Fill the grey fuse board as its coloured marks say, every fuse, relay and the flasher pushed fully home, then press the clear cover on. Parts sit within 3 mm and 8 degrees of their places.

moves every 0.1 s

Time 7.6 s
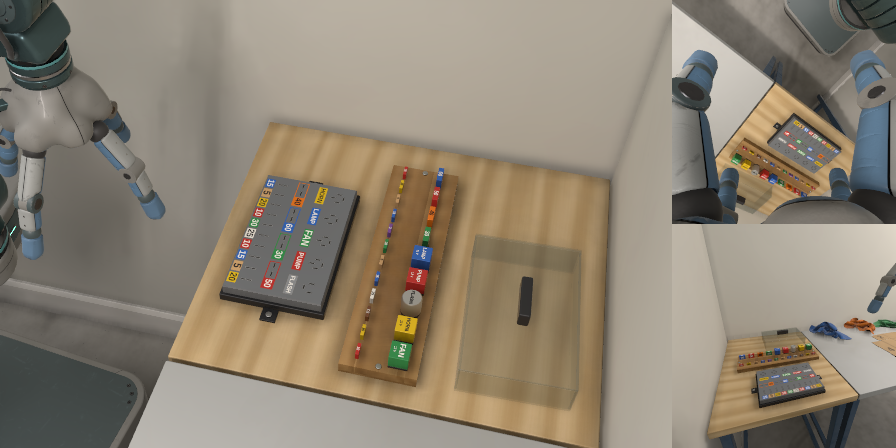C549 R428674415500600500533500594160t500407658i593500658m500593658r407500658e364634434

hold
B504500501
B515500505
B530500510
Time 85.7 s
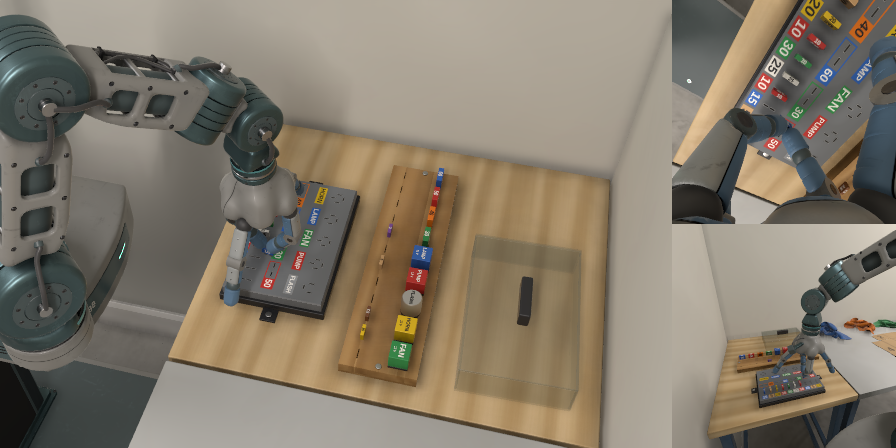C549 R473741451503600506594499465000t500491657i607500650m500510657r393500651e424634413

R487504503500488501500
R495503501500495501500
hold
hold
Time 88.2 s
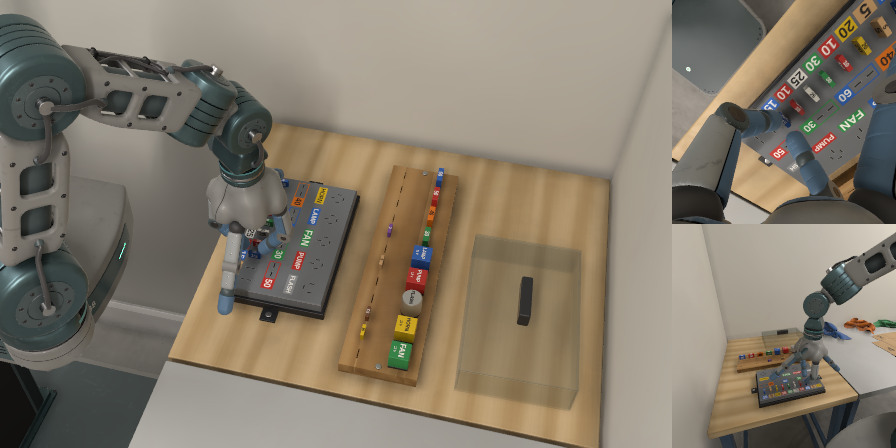C549 R470743452502600507596500474013t500484658i624500639m500516658r376500638e424634412

R521493500500519500500
R531496500500530500500e516506507
R542498500500540500500e523510510
R549499499500546500500
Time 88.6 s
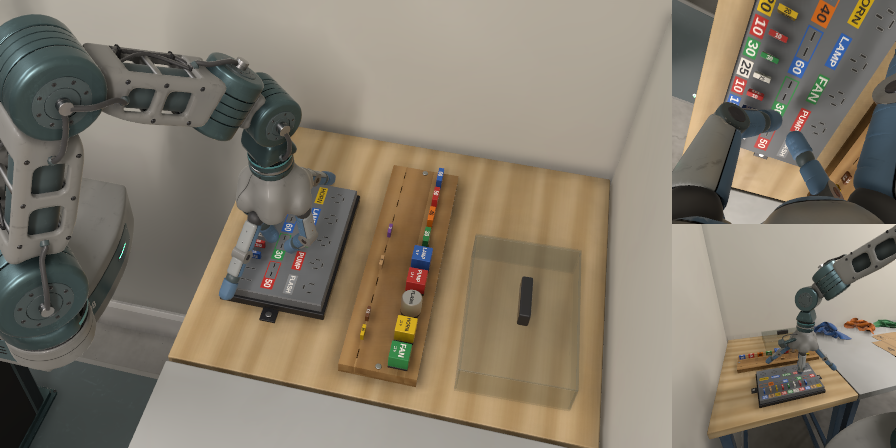C549 R480740452503600506583500444013t500484658i624500638m500516658r376500638e430636415

R553500499500550500500
R554501500500551499500
R551501500500548499500
R545501500500543499500
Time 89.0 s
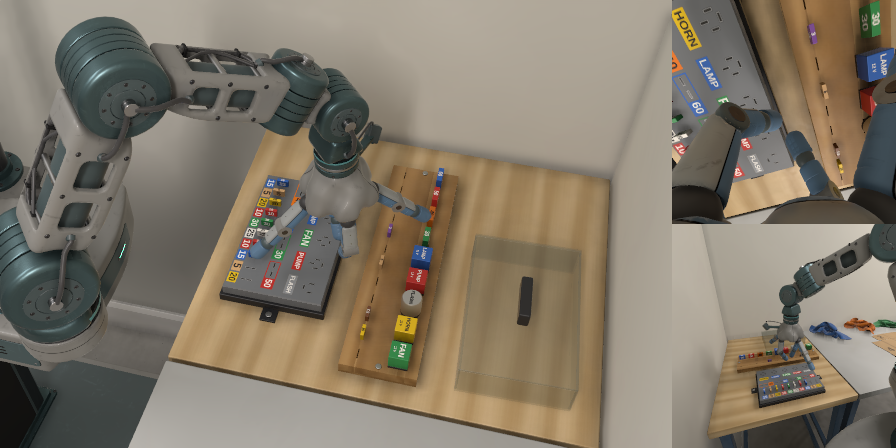C549 R505740452506600501516500401013t500484658i624500638m500516658r376500638e445642422

R537502500500535499500
R527505500499526499500
R514511500499514499500
R505516500500505499500
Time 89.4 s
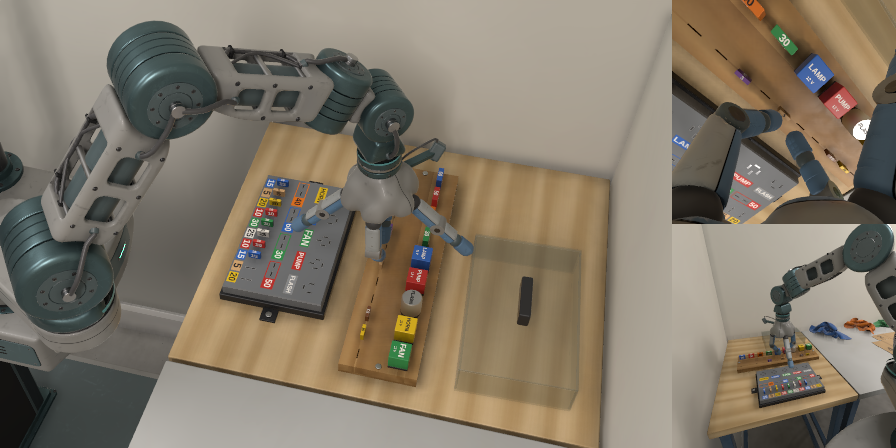C549 R517743452506600498477499403013t500484658i624500638m500516658r376500638e455646426

R501515500
R500512500
hold
R499502500
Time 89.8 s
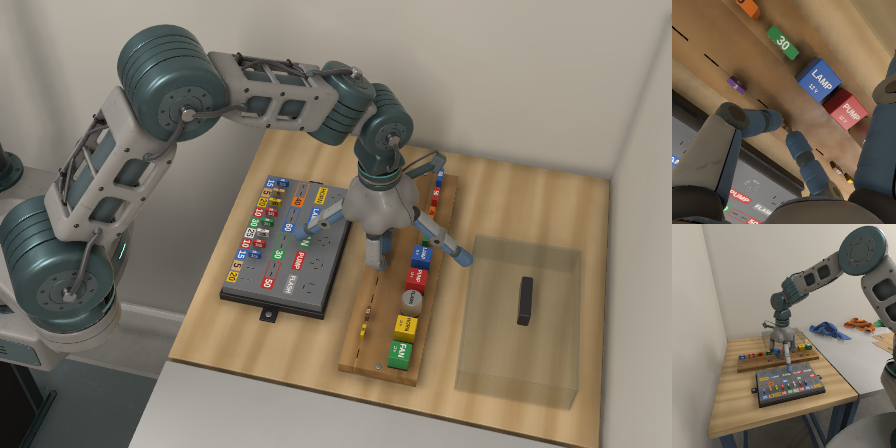C549 R518748452506600498476500403013t500484658i624500638m500516658r376500638e456648427

hold
hold
Rt500506500m500495500
hold
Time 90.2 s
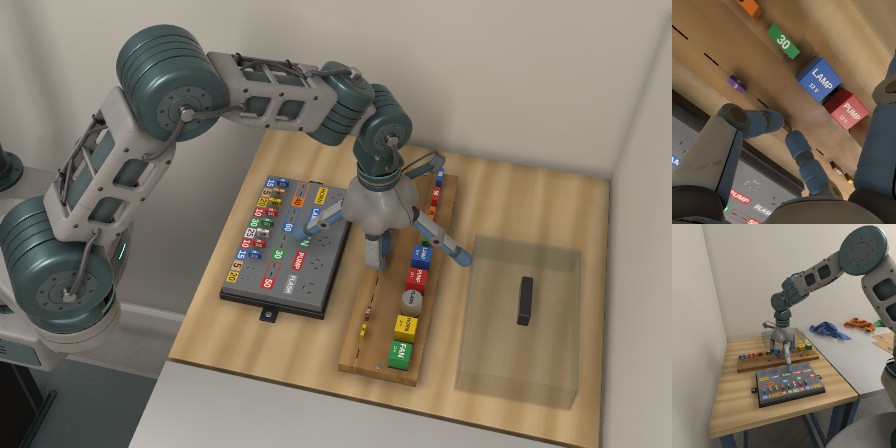C549 R517748452506600498476500403008t500487658i624500638m500514658r376500638e456648427

Rt500506500m500494500
Rt500503498m500495498
Rt500505497i497500503m500493496r503500503
Rt500504498i495500505m500494497r506500505
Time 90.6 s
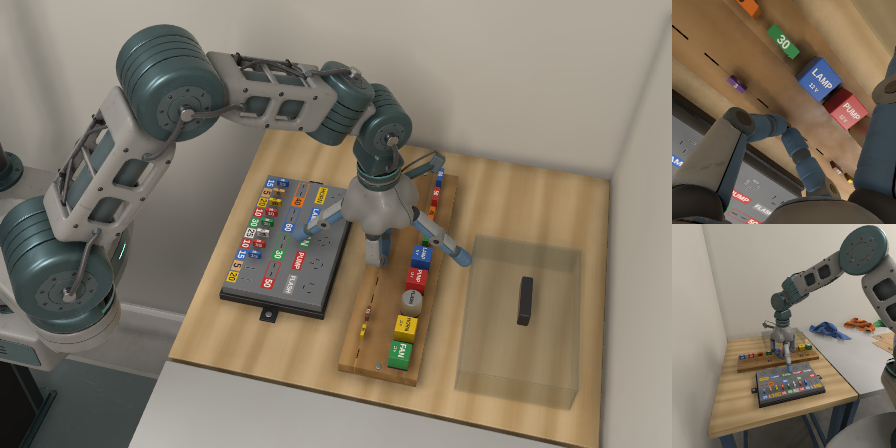C549 R517748452506600498476500403000t500491657i623500640m500510657r377500639e456648427

Ri493500506r507500506
Rr506500505
Ri496500503r507500505
R500499500i496500503r506500504
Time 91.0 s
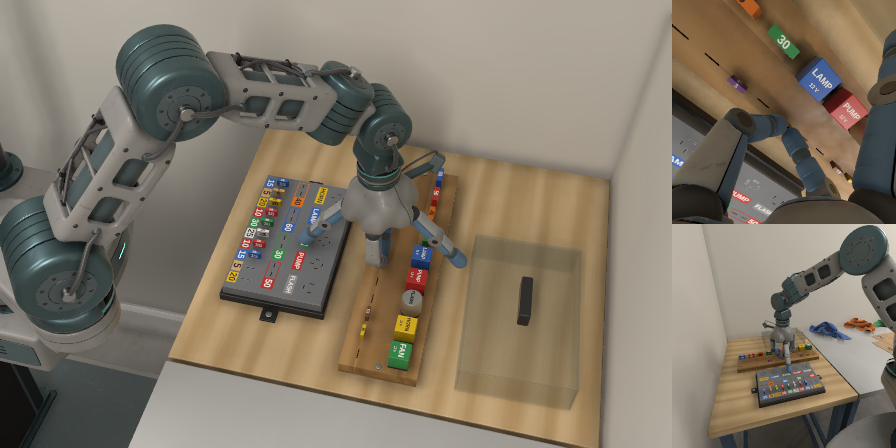C549 R517748452506600498476500403000t500491657i617500645m500510657r384500645e456648427

R500492500i496500503r505500504
R500484500i495500503r506500504
R497483499500497500500
R491488498500492500500i496500502r501500500
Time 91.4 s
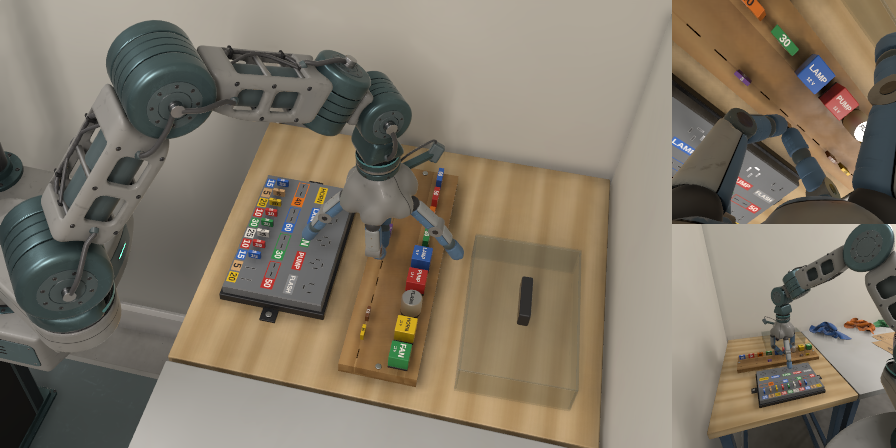C549 R517742451507600499479500402000t500491657i611500648m500510657r392500650e454646426

R480493498500482500500i496500503r501500500e482494490
R469497497500472500500
R459499495500463500500
R453500495500456501500
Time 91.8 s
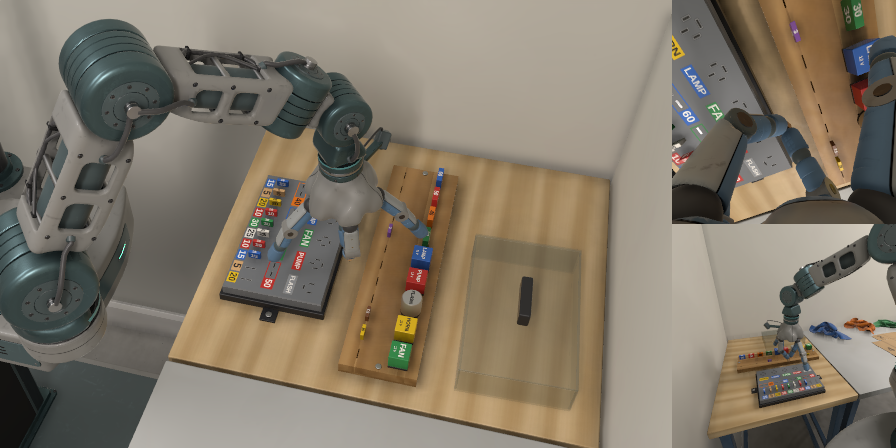C549 R502741450507600502524500403000t500491657i608500651m500510657r392500650e444642421

R449500495500452501500
R447500495500451501500i501500499r501500501
R448500495500453501500
R452500495500456501500
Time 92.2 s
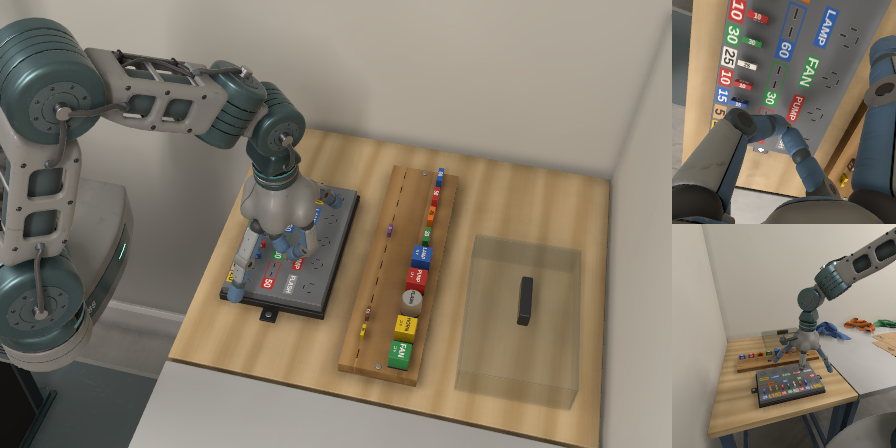C549 R480741448505600505581499442000t500491657i608500650m500510657r393500651e429636413

R461501496500463501500i499500500
R469502497500471501500
R481504498500482501500
R491504499500492501500
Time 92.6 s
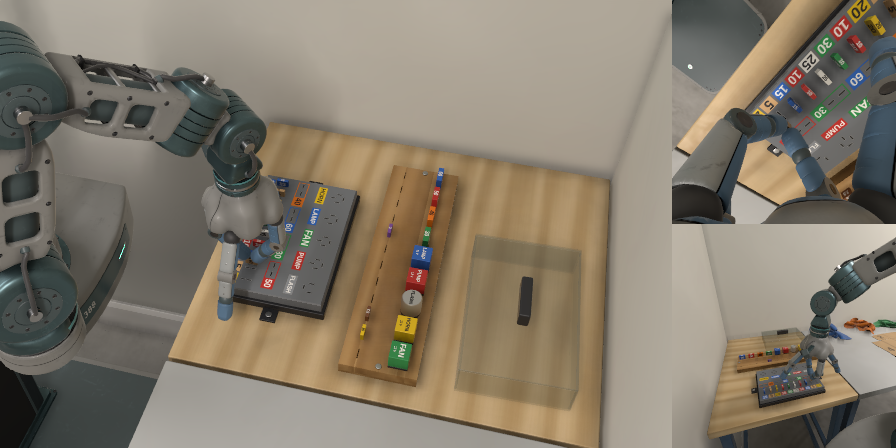C549 R469742447502600507597500475000t500491657i607500651m500510657r393500651e420634409

hold
R500501500
R500500500500500500500
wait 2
R501501500
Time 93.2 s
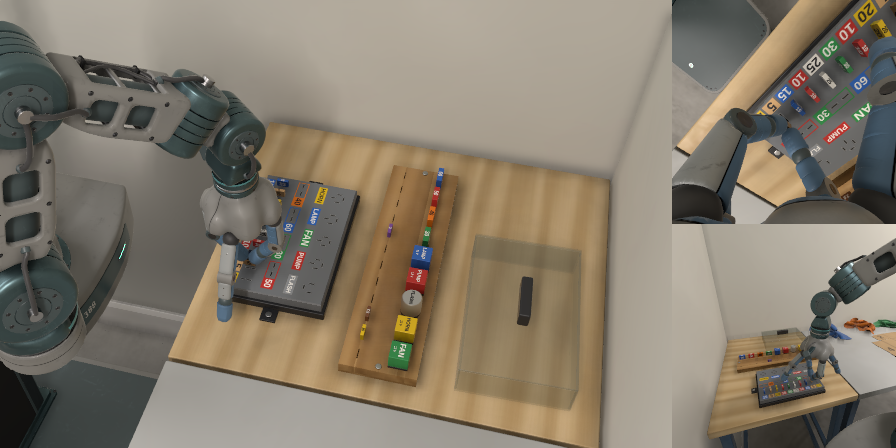C549 R468743447502600507597500476000t500491657i607500651m500510657r393500651e420634409

R501502500
R500504500
R500506500
R500508500
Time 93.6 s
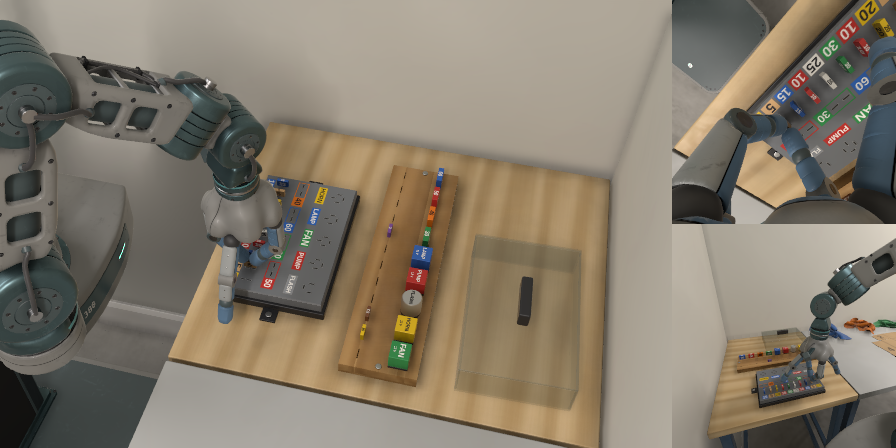C549 R469744447502600507597500476000t500491657i607500651m500510657r393500651e421634410

R500511500
R500513499
R500513499
R500511499
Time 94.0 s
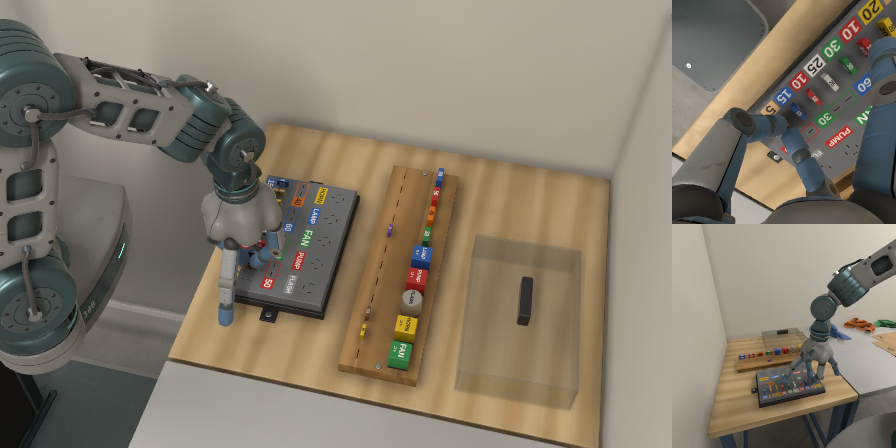C549 R469745447502600507597500476000t500491657i607500651m500510657r393500651e422634410

hold
hold
R500505499t500503499i502500499m500495498r498500499
R500500499t500499500i508500495m500500499r492500494
R500499500t500494500i511500492m500504500r486500490
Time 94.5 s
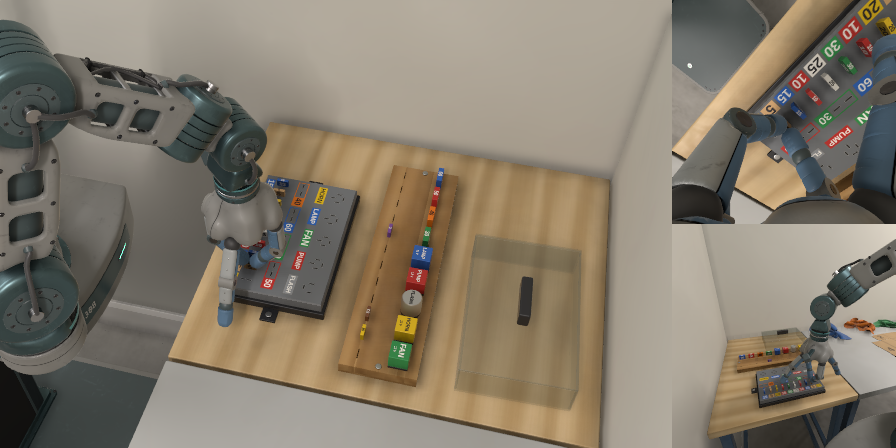C549 R469745447502600507597500476000t500490657i611500648m500510657r389500648e422634410

R500499500t500493501i512500491m500506501r486500490
R500498500t500494501i509500493m500506501r490500492
R500498500r495500495
R500496500i504500497
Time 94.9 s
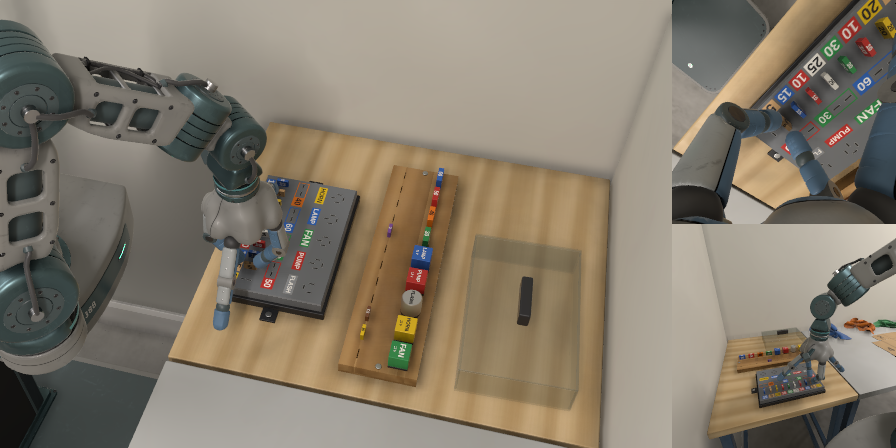C549 R469745447502600507597500476013t500484658i621500641m500516657r377500639e422634410

R501493499500501500500i503500497
R506489496500506500500i502500498
R513486492500514500500
R523488485500525500500
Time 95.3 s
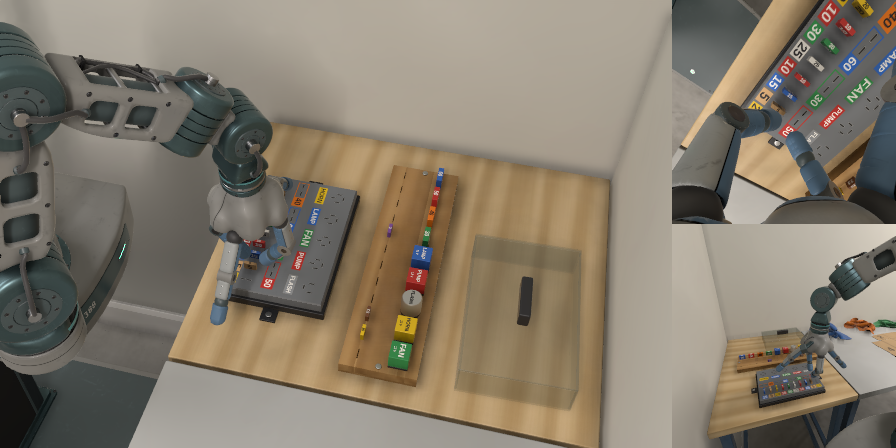C549 R471740445502600507594500466014t500483658i624500638m500516657r376500638e420634409

R532491479500535500500
R540496474500543500500
R544499472499548500500
R546500471499551500500e526510501
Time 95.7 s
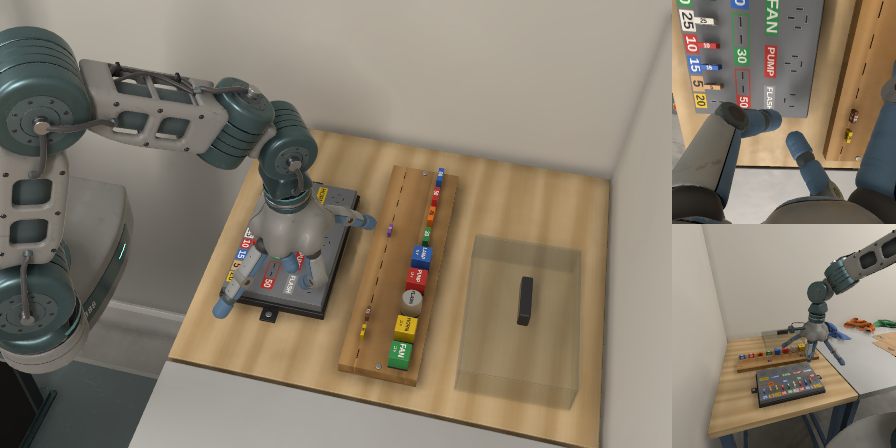C549 R490738433505600503550500414014t500483658i624500638m500516657r376500638e427635409

R546501471500550500500
R542506472500546499500
R537512477499540499500
R527517484499530499500
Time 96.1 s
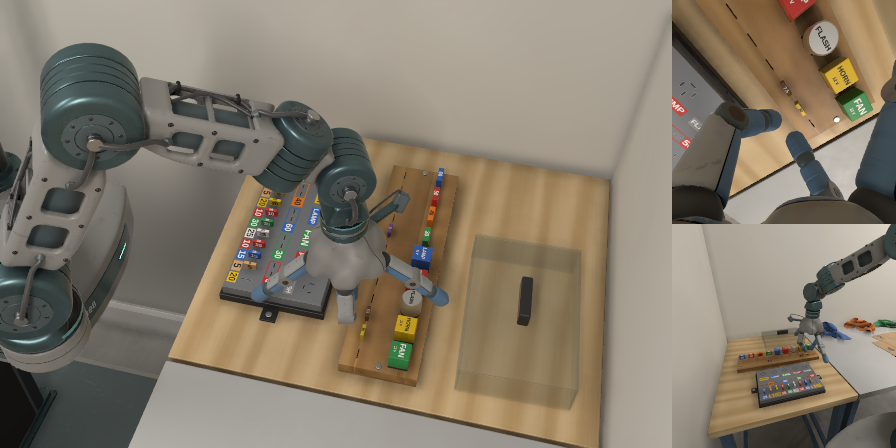C549 R507741422505600499488500401014t500483658i624500638m500516657r376500638e440640409

R517520489500519499500
R509518495500509499500
R503513499
R500507500
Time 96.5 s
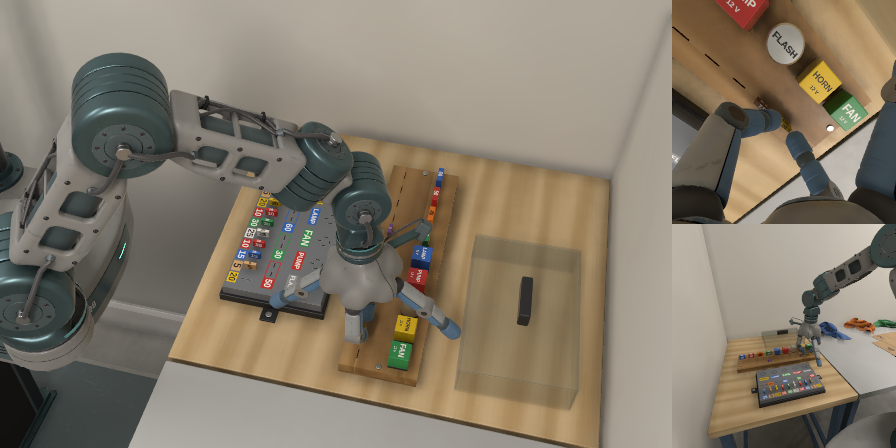C549 R510748420506600499476500403014t500483658i624500638m500516657r376500638e447644410

R499502500
hold
hold
Rt500506500m500495500
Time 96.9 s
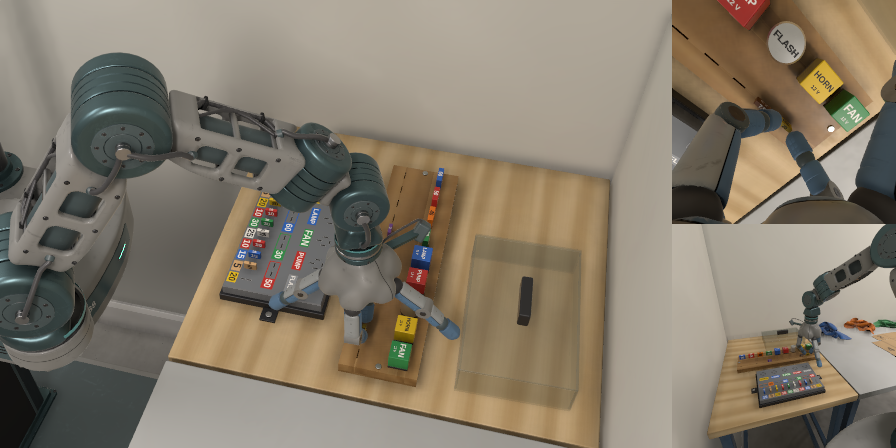C549 R510748420506600498476500403013t500484658i624500638m500516657r376500638e447644410

hold
Rt500506500m500495500
Rt500506500m500495500
Rt500505500m500495500
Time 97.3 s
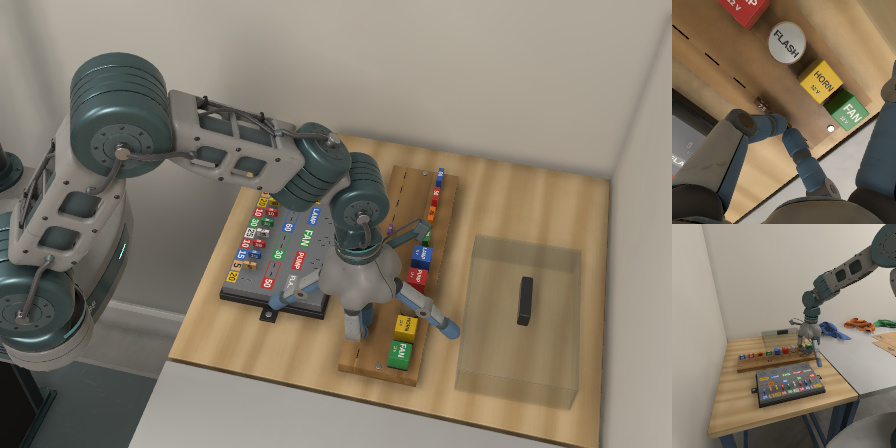C549 R510748420506600498476500403000t500492658i624500638m500510658r376500638e446644410

Rt500501499m500499499
Rt500503497i498500502m500495496r501500501
Rt500504497i495500504m500494496r504500504
Ri494500505r506500505
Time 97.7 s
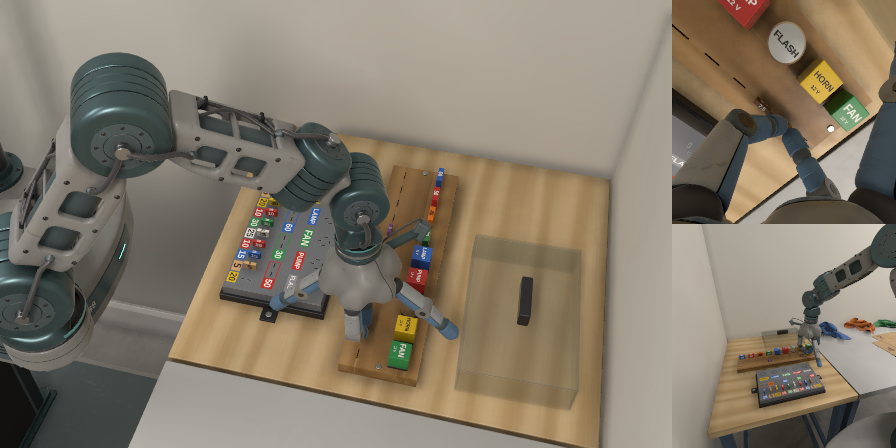C549 R510748420506600498476500403000t500492657i621500640m500511657r378500640e446644410

Ri493500505r506500505
Ri495500504r505500504
Ri495500504r506500505
Rr506500505
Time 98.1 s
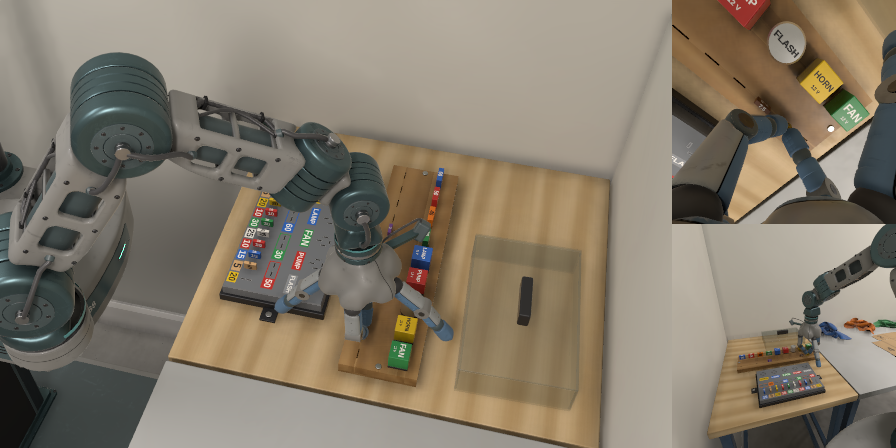C549 R510748420506600498476500403000t500492657i615500645m500511657r385500646e446644410

R500499500i496500503r504500503
R500492500i495500504r500500499
R500484500
R497483501500497499500i495500503
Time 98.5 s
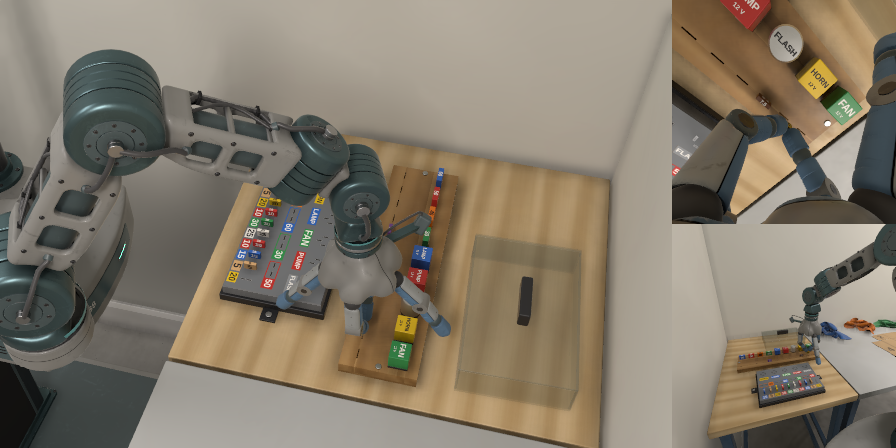C549 R510743420506600499477500403000t500492657i610500649m500511657r387500647e445643409

R492488504500492500500
R483494509500482500500
R474497513500472500500
R464499517500463500500
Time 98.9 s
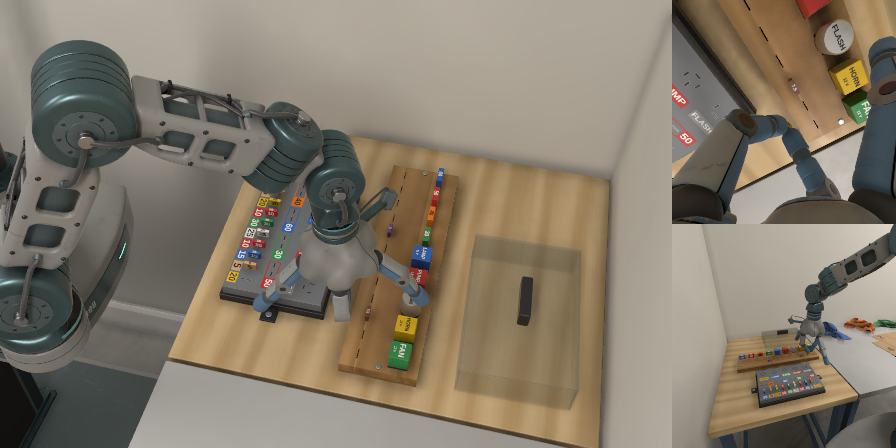C549 R503741424507600500501500400000t500492657i607500651m500511657r386500647e438639409

R458500521500457501500
R455500523500452501500
R454500523500451501500
R456500522500453500500
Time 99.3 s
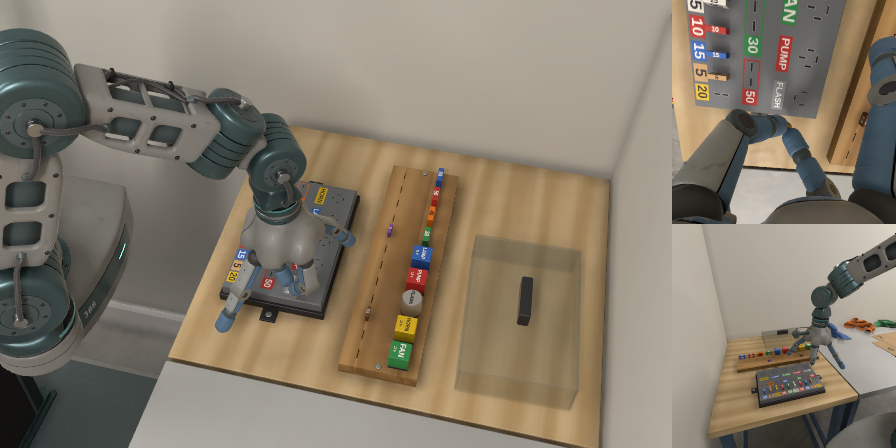C549 R482741434505600504571499429000t500492657i607500651m500511657r386500647e426635408

R459500521500456501500
R466501517500463501500
R473503514500471501500
R483504509500482501500
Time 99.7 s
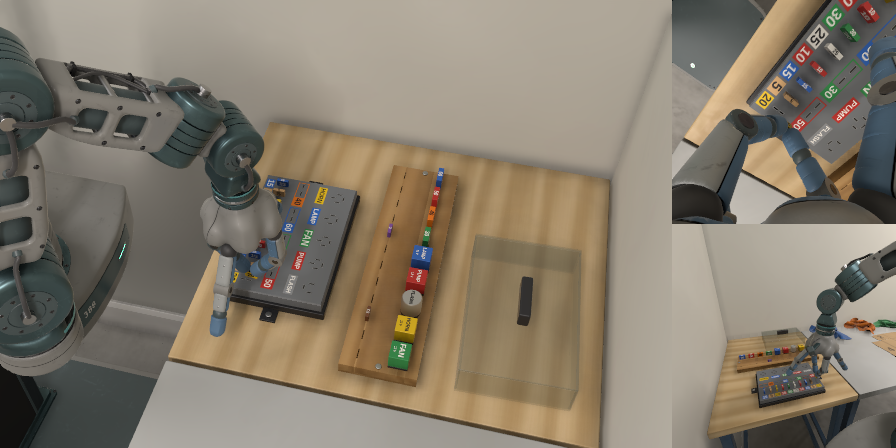C549 R469742441503600506595499469000t500492657i607500651m500511657r386500647e418633407

R492504504500492501500
hold
hold
hold
R500501500500500500500
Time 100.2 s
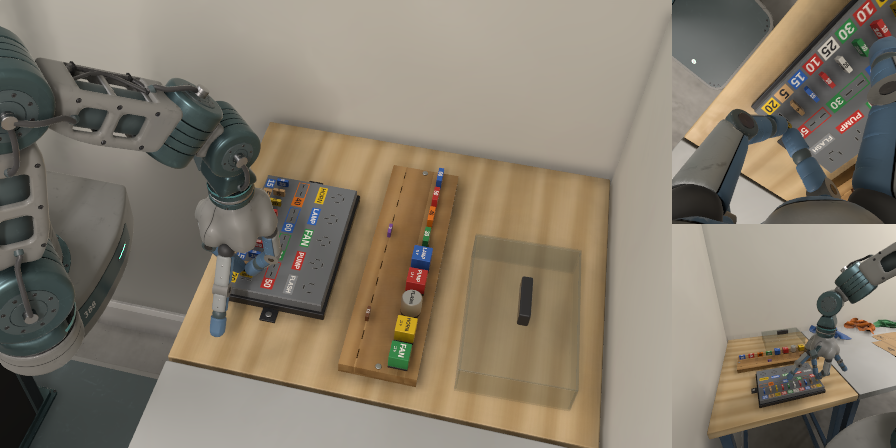C549 R467743442502600506597500476000t500492657i607500651m500511657r386500647e418633407

R499502500
R499504500
R500506500
R500508500
